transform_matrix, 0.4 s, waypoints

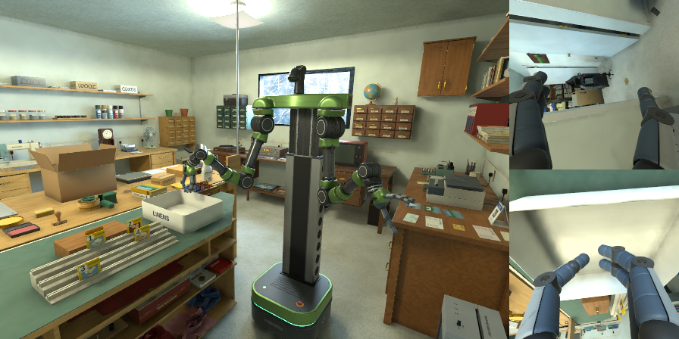R 521 -438 134, 26 8 -96, -5 100 7, 13, tips 0 -16 146, 12 14 147, -12 14 147. L 369 637 196, 55 78 -31, -18 -25 -95, 126, tips 0 75 145, 12 -74 147, -12 -74 147. Base. Camera 1484 746 587, -79 -58 -22, -59 81 1
right matrix: -0.965 -0.052 0.258 0.521 -0.033 0.996 0.081 -0.438 -0.261 0.070 -0.963 0.134; gripper: 0.013; thumb: 0.000 -0.016 0.146; index: 0.012 0.014 0.147; middle: -0.012 0.014 0.147
left matrix: 0.819 -0.178 0.545 0.369 -0.573 -0.253 0.779 0.637 -0.001 -0.951 -0.310 0.196; gripper: 0.126; thumb: 0.000 0.075 0.145; index: 0.012 -0.074 0.147; middle: -0.012 -0.074 0.147
base: 0.000 0.000 0.000

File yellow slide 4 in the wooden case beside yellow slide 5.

right matrix: -0.964 -0.044 0.261 0.659 -0.022 0.996 0.086 -0.351 -0.264 0.077 -0.961 0.134; thumb: 0.000 -0.016 0.145
left matrix: 0.819 -0.177 0.546 0.369 -0.574 -0.254 0.779 0.637 0.001 -0.951 -0.309 0.196
